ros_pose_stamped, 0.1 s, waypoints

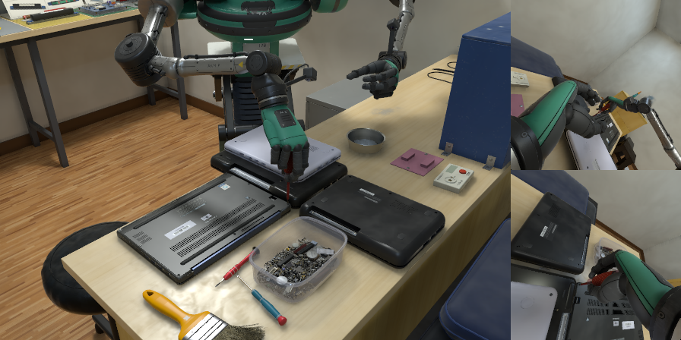R 581 6 97, -3 -8 -100, 93 37 -6, 10, tips 16 33 124, 24 58 125, 7 58 124, -10 43 56, -22 42 51. L 363 211 207, 37 -93 -2, -93 -36 -3, 42, tips 15 -18 124, 23 -75 126, 6 -75 125, -10 -40 66, -21 -39 60. Base. Camera 1373 -137 584, -85 8 -51, 11 99 -2
right_pose: {position: {x: 0.5810, y: 0.0056, z: 0.0970}, orientation: {x: 0.558, y: 0.828, z: -0.041, w: 0.007}}
right_gripper: {position: 0.0097}
right_thumb: {thumb_x: 0.0156, thumb_y: 0.0333, thumb_z: 0.1239}
right_index: {index_x: 0.0241, index_y: 0.0576, index_z: 0.1249}
right_middle: {middle_x: 0.0067, middle_y: 0.0584, middle_z: 0.1245}
right_ring: {ring_x: -0.0098, ring_y: 0.0435, ring_z: 0.0558}
right_little: {little_x: -0.0216, little_y: 0.0423, little_z: 0.0506}
left_pose: {position: {x: 0.3631, y: 0.2112, z: 0.2068}, orientation: {x: 0.584, y: -0.412, z: 0.584, w: 0.385}}
left_gripper: {position: 0.0418}
left_thumb: {thumb_x: 0.0145, thumb_y: -0.0181, thumb_z: 0.1245}
left_index: {index_x: 0.0232, index_y: -0.0748, index_z: 0.1256}
left_middle: {middle_x: 0.0059, middle_y: -0.0749, middle_z: 0.1254}
left_ring: {ring_x: -0.0102, ring_y: -0.0404, ring_z: 0.0661}
left_little: {little_x: -0.0214, little_y: -0.0388, little_z: 0.0596}
base: {forward: 0.0000, left: 0.0000, turn_left: 0.000}

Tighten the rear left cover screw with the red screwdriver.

right_pose: {position: {x: 0.5811, y: 0.0057, z: 0.0977}, orientation: {x: 0.554, y: 0.831, z: -0.041, w: 0.008}}
right_gripper: {position: 0.0006}
right_thumb: {thumb_x: 0.0166, thumb_y: 0.0483, thumb_z: 0.1189}
right_index: {index_x: 0.0230, index_y: 0.0529, index_z: 0.1229}
right_middle: {middle_x: 0.0056, middle_y: 0.0481, middle_z: 0.1196}
right_ring: {ring_x: -0.0099, ring_y: 0.0436, ring_z: 0.0557}
right_little: {little_x: -0.0212, little_y: 0.0424, little_z: 0.0505}
left_pose: {position: {x: 0.3631, y: 0.2106, z: 0.2064}, orientation: {x: 0.584, y: -0.412, z: 0.584, w: 0.385}}
left_gripper: {position: 0.0420}
left_thumb: {thumb_x: 0.0146, thumb_y: -0.0182, thumb_z: 0.1245}
left_index: {index_x: 0.0232, index_y: -0.0749, index_z: 0.1255}
left_middle: {middle_x: 0.0059, middle_y: -0.0750, middle_z: 0.1254}
left_ring: {ring_x: -0.0102, ring_y: -0.0405, ring_z: 0.0656}
left_little: {little_x: -0.0211, little_y: -0.0388, little_z: 0.0596}
base: {forward: 0.0000, left: 0.0002, turn_left: 0.001}
